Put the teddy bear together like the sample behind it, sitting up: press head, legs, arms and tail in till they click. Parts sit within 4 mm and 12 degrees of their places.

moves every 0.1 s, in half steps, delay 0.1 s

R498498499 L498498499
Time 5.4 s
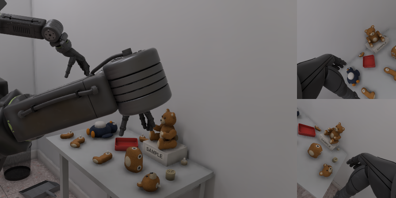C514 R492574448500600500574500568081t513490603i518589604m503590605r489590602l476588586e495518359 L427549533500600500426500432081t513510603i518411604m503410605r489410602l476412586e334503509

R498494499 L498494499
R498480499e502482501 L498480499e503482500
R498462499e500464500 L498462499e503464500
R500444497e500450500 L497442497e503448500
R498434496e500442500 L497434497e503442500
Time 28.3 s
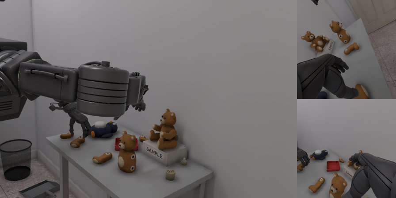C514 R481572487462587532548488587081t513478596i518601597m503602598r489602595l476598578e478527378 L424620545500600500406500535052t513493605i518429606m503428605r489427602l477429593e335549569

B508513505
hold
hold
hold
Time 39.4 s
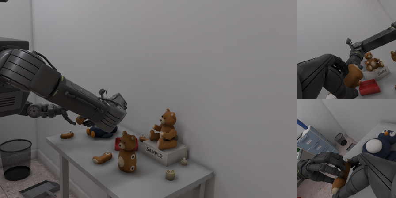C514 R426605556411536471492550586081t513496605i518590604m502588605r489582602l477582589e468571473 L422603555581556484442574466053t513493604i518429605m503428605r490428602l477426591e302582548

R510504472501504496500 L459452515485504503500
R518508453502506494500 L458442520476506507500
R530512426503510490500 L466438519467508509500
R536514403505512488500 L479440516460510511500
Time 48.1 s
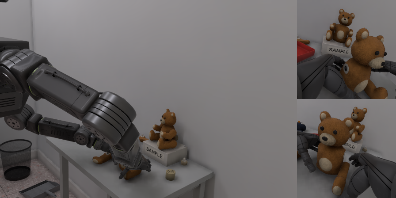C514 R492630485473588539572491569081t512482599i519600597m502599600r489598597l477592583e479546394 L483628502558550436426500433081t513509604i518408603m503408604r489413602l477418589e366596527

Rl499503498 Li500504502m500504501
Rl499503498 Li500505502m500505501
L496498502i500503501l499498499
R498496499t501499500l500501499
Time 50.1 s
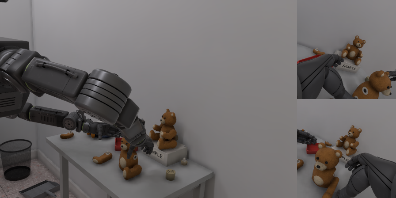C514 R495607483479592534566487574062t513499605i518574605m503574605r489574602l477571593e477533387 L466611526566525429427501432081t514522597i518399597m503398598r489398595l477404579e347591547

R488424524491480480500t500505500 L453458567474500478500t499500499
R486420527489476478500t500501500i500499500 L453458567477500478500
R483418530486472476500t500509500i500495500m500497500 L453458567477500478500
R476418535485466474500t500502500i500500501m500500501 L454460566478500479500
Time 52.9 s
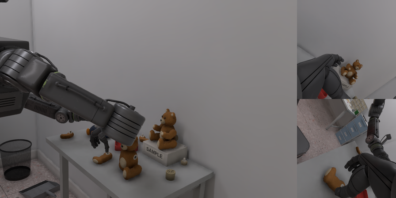C514 R456620512514597521417500555052t513507605i518571605m503572605r489572602l478569593e485560421 L451596548568489428427499432081t512522596i518399597m503398598r489398595l476402578e334578563

hold
Rl500501499
Rl500501499
R500498497l500500499 L497498500
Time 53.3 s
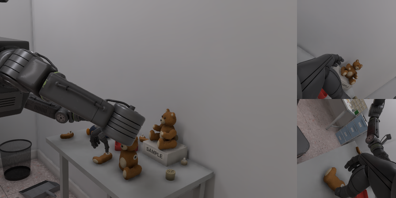C514 R456620512514597521417499555052t513507605i518571605m503572605r489572602l477571593e485560421 L451596548568489428427499432081t512522596i518399597m503398598r489398595l476402578e334578563

Rl500500499
Rl499503499
hold
hold
R499508502
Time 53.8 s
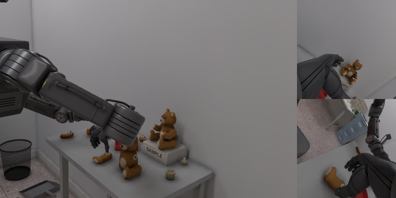C514 R457620511514597521417500555052t513507605i518571605m503572605r489572602l478570593e485559421 L450596548568489428427499432081t512522596i518399597m503398598r489398595l476402578e334578563

R500516503
R502530507500500497500l500500499
R504540508l499504499
R505550509
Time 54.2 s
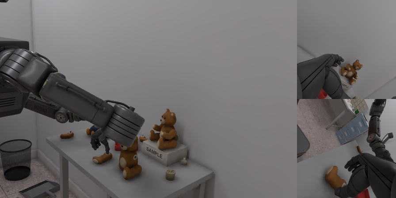C514 R457623512514597521417500556052t513507605i518571605m503572605r489572602l478569593e485560421 L450596548568489428427499432081t512522596i518399597m503398598r489398595l476402578e334578563

R505552509
R505546509l500501499
R504536508t500503500i500497500m500497500r500497500
R502524504t500508500i500491500m500492500r500492500l500495499
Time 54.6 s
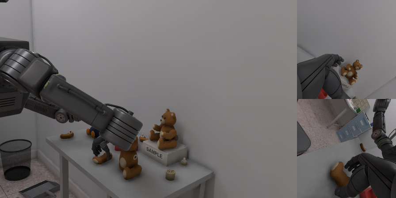C514 R458631514515597521417500555052t513507605i518571605m503572605r489572602l477571593e484564424 L450596548568489428427499432081t512522596i518399597m503398598r489398595l476402578e334578563

Rt500512500i500488500m500488500r500488500l499493499
R500506500t500511500i500488500m500488500r500488500
Rt500510500i500495500r500495500l500493499
Rt500498500i500500499m500495500l500496500
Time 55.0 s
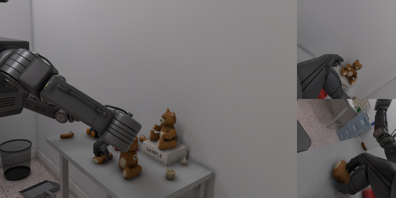C514 R459633514515597521417500555030t513517605i518559606m503559605r489560603l477563592e483566425 L450596548568489428427499432081t512522596i518399597m503398598r489398595l476402578e334578563

Rt500508498i500495499m500498499r500498499l500493500
Rt502525492i499486496m500494497r501496499
Rt504539483i499479493m500491496r501495499
R497496500t505541480i499478492m501489496r501494499
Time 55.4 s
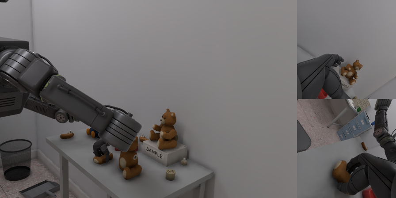C514 R459633514515597521417501555027t513519604i517558605m503558605r490560602l477556592e483566425 L450596548568489428427499432081t512522596i518399597m503398598r489398595l476402578e334578563

R497486500i500476491m501488496l500498500e506490502
R497470503502500501500
R498446512503502503500t503539481m500487496r500494498
R496422520506504505500t502539481m500488496
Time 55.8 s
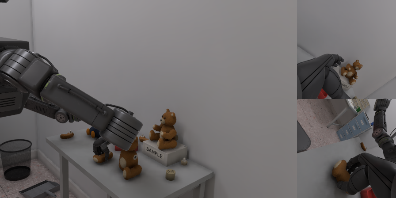C514 R459631515515597522417500556026t515520604i520558605m504558605r490560602l477554592e484565425 L450596548568489428427499432081t512522596i518399597m503398598r489398595l476402578e334578563

R496398536511506509500t502538482i497478492m500489496
R498382547515510513500t501536484i497480493m500490496r500495499
R502374561520516519500t501533486i497482494m500491497r500496499
R505374569524520525500t501531488i498483495
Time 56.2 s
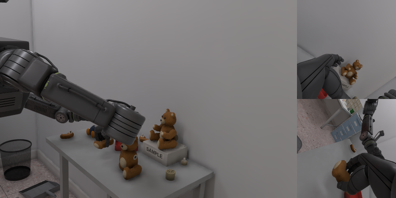C514 R458615521511596527419493559026t514519604i519558605m503558605r490559602l477554592e485561425 L450596548568489428427499432081t512522596i518399597m503398598r489398595l476402578e334578563

R511386569527522527500t501529489m501492497
R513402563527522527500i499483495
R515428548524518525500t500528490r500497500e501498511
R514452537519516521500e501500508
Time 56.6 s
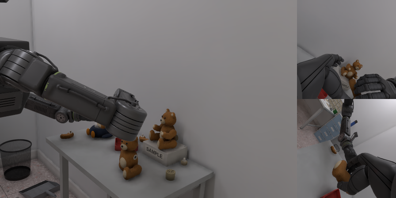C514 R460598532501592539429474565026t514519604i518558605m504558605r490559602l477554592e487559427 L450596548568489428427499432081t512522596i518399597m503398598r489398595l476402578e334578563

R509474520t501530488i499482494m500491497r500496499
R504486511
R500494503503502503500t502532487i499481494m500490497r500495499
hold
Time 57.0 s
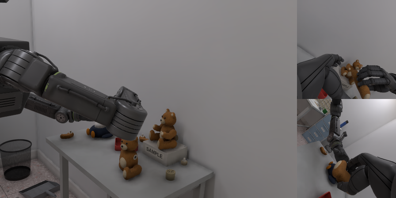C514 R461593536497590544435464567026t513519604i518558605m504558605r490560602l477554592e487559428 L450596548568489428427499432081t512522596i518399597m503398598r489398595l476402578e334578563

hold
hold
Rt502531488i498482494 L504498495
L508498491502500501500
L517496483503502503500
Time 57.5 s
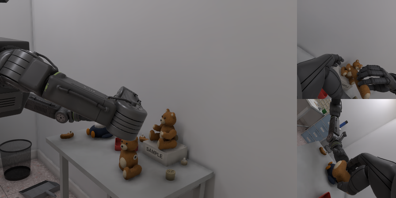C514 R461593536496589545435464567026t513519604i518558605m504558605r490559602l477554592e487559428 L451596548568489428427499432081t512522596i518399597m503398598r489398595l476402578e334578563

L525494476
L531492469502504504500
L534492465502504504500
L533492463
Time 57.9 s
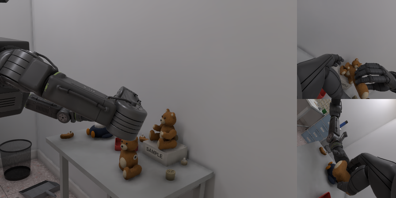C514 R461593536496589545435464567026t514519604i516558605m503558605r490559602l477554592e487559428 L454595545567491427426499432081t512522596i518399597m503398598r489398595l476402578e337579562

L531494466t501498502i500503502m500503502r500503502l500503502
L524496471t501492505i500509505m500508505r500508505l500508506
L518496478t500489507i500512507m500512507r500512507l500510508
L510496485t500490505i500511506m500512505r500512505l500508506
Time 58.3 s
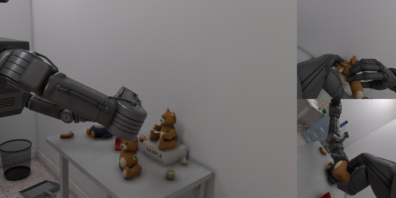C514 R461593536496589545435464567026t514519604i516558605m503558605r490559602l477554592e487559428 L459595540567492426425498433081t513520598i518403599m503401600r489401597l477407582e341580560

Rt501530488 L505498491t500494503i500511504m500512503r500512503
Lt500495502i500501500m500504501r500504501l500504502
Li500498499m500501500r500504500
Rt498530488i501482494m501492497 Lt500484503i499507502m500505500
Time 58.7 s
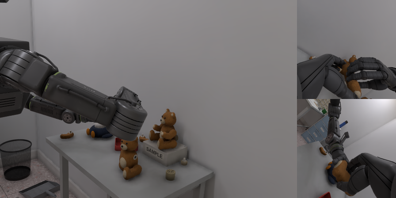C514 R461593535496589545435464567026t515519604i516558605m503557605r490558602l477554592e487559428 L461594538567492426426498433081t512511603i518411604m503413605r489415602l477417588e343581559

Lt501467503i499519505m501511501
Lt502454499i499528505m501517501
Rt498530489i500483495 Lt503458498i499528504m501518501
Rt498523493i500487496m500494498r500498500 Lt504455497i498531503m500521499r500503500l499501500
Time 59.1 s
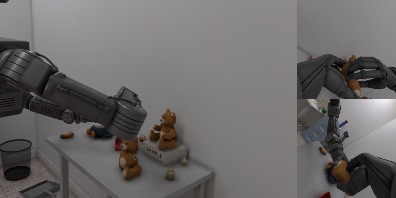C514 R462593536496589545435464567026t515518604i518557605m504557605r490557602l477554592e487559428 L461594538567492426426498433080t511504605i519411604m503412605r490417602l477419589e343582559

Rt499508498i500496499m500498499r500499500
R496498499t500499500i500501500m500501500r500501500l500501500
Rm500502500r500502500l500502500
Rt499499500i500502500m500502500r500503500l500503500
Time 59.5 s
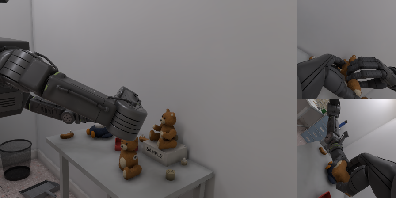C514 R461593536496589545436464567029t516516604i518558605m504557605r490557602l477554592e487559428 L461595538567492426426498433080t512505605i518412605m502413605r490420602l477423591e343582559

Rt499499500i500503500m500503500r500503500l500503500
Rt499495499i500507500m500506500r500506500l500507500
Rt498491499i500514500m500511500r500510500l500513500
Rt498491499i500516499m500510500r500510500l500513500
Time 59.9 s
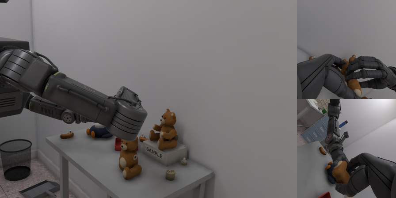C514 R461593536496589545435464567035t515514604i517561605m504561605r490562602l477559592e487559428 L461594538567492426426498433080t513505605i518412605m502413605r490420602l477423591e343582559

Rt498495500i501514499l501508500
Rt499499501i500502500l501504500 Li498530503m502519500
Ri500496501l500503500
hold
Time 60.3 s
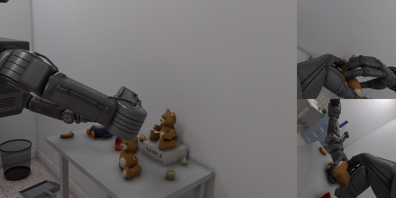C514 R461593536496589545435464567056t513506604i518577605m504571605r490571602l477572592e487559428 L461594538567492426425498433080t513505605i518412605m502413605r490420602l477422591e343581559

Rt500501500i500497500
R498496499 Lt501455497
hold
hold
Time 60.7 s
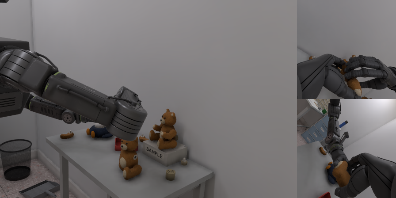C514 R461593536496589545435464567052t513507605i518571605m504571605r490572602l477574592e487559428 L461594538567492426425498433080t513505605i518412605m502413605r490420602l477422591e343581559

R498494496
R498488493
R499474486500502500500 L497498497502500501500
R500460482499504502500 L498498496505500504500t500456498m503520500
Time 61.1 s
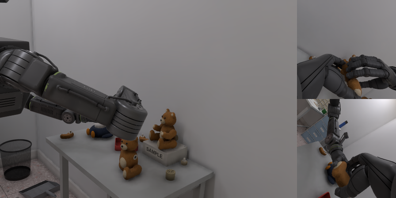C514 R461592535496589545435464567052t513507604i518571605m504571605r490572602l477574592e487558428 L461594538567492426425498433080t513505605i518412605m502413605r490420602l477422590e343581559

R503446477497510503500 L499500489512500507500
R506438474498514506500 L501502480518502512500
R508434475495522509500 L501504470529502518500
R509436476495526512500 L503508461537502525500
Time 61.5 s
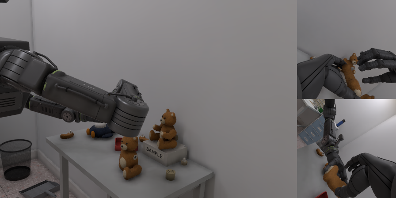C514 R462584531497590544440463571052t513507604i518571605m504571605r490572602l477574592e488554424 L461595536566500425425499434080t512505605i518412605m503413605r490420602l477421590e342581559

R511438480495530512500 L504514454544502528500
R514442480494532513500 L505520453547500531500
R514442480496534515500 L505526450547498531500
R515444479497536516500 L505534450549496532500
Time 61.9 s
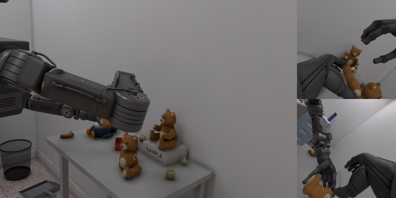C514 R465574528498591542455462581052t513507604i518571605m504571605r490572602l477574592e489549419 L462598529564527428425503434080t512505605i518412605m503413605r490420602l477421590e343583558

R515444479499536517500 L505542447549492532500
R515446476500538518500 L506552445547490534500
R519450474501538521500 L507562444546486535500
R520452472502540523500 L507570444546484538500
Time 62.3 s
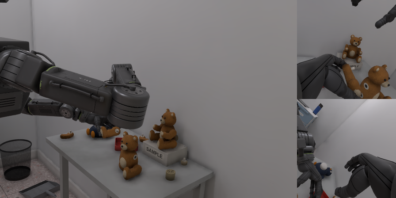C514 R467566525498591541475459588052t513507604i518571605m504571605r490572602l477574592e488545414 L464607522559556441426506433080t512505605i518412605m503413605r490420602l477421590e347589551

R521456471504540524500 L507578441545480540500t503456498i498531503
R524460468505540525500 L507580444539478540500e562524427
R525468463508540528500 L505574450533480535500e559516435
R526476462510540529500 L505562460527484530500
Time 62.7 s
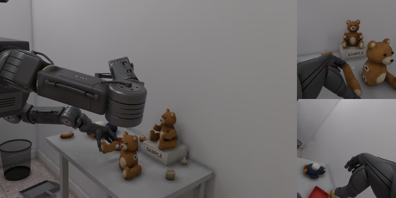C514 R471559520495590544501456590052t513507604i518571605m504571605r490572602l477574592e487541408 L465620513549578462432507427080t512505605i518412605m503414605r490420602l477421590e355594540

R527488460511538530500 L502542473518488520500
R530498460513536531500 L500526484510494513500
R533514457515532535500
R533526457515528535500
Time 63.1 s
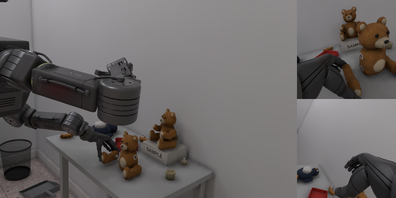C514 R477557514490585551527453584052t513507604i518571605m504571605r490572602l477574592e484537399 L465627509542587473436507424080t512505605i518412605m503414605r490420602l477421590e361596533

R533542457514524537500
R533554457511520537500t500497500i500503500m500503500r500503500l500502499
R531564459509514536500t500492500i500508500m500509500r500509500l500507497
R529572462508510535500t500487500i500513500m500514500r500514500l500510496
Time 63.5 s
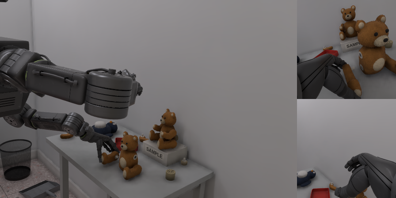C514 R482564508481578559547454576055t513506605i518573605m504573605r490573602l477575592e479532391 L465628509541587473436507424080t512505605i518412605m503414605r490420602l477421590e362595533

R525574466506506534500t500487499i500512500m500513500r500510500l500511495
R523576469503504531500r500508500l500506497
R518576471500502528500
R518584471498502527500i500501500r500502500
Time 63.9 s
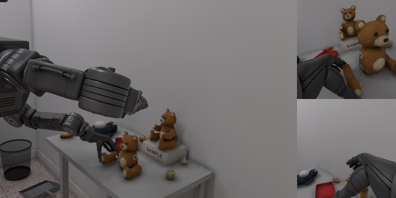C514 R487575503469572562557462573081t513492604i518587605m504587605r490587602l477585587e477531388 L465628509541587473436507424080t512505605i518412605m503414605r490420602l477421590e362595533

R518590471497502529500
R521602471495502532500
R524616468494500536500e517540527
R524630468490500538500e522540539
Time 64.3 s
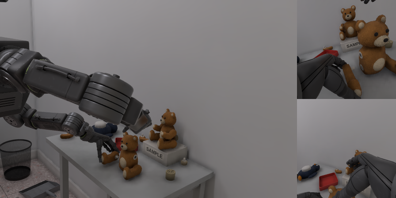C514 R490590498458566562563473572081t513491604i518588605m504587605r490588602l477585588e478534389 L465628509541587473436507424080t512505605i518412605m503414605r490420602l477421590e362595533

R523636469487498538500e529536553 Lt502457499i497532503
R517632476485498534500
R509622486487498528500
R495604496488500521500
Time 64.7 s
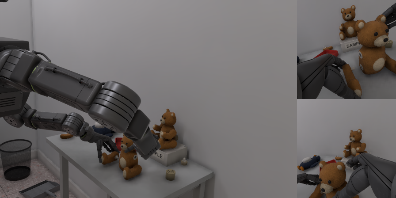C514 R494610494444560558566491574081t513491604i518588605m504587605r490588602l477585587e482540396 L465628509541587473436507424080t513506605i518413605m503414605r490420602l477421590e362595533

R481582510491500514500
R472560518494500508500t500508501i500495501m500494500r500496500l500495502
R471542523t500514501i500489501m500489500r500490500l500491504
R475528518t500514500i500490500m500488500r500489500l500489504
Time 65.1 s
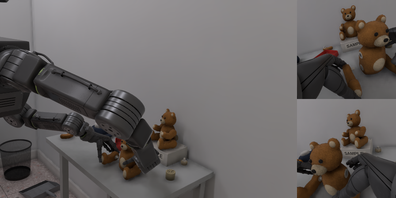C514 R491624495439557555566500575076t513496604i518584606m504584605r490585602l477581589e484547404 L465628509541587473436507424080t513506605i517413605m503414606r490420602l477421590e362596533

R481516513t500511500i500494499m500488500r500489500l500493502
Rt500501500i500493499m500489500r500489500l500496500
Rt500508500i500499500m500499500r500495500l499502499
Rt499512500
